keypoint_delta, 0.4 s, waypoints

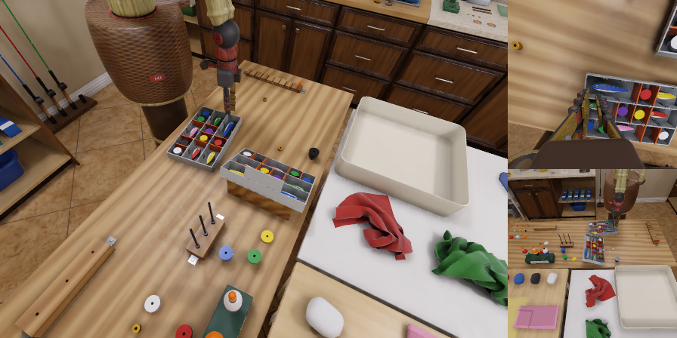R -70 624 748, -1 100 -1, -16 -1 -99, 13. Base. Camera 707, 4 81 59, 100 -5 0

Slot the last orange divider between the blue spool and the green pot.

R606501584485500500516500503 B500500500
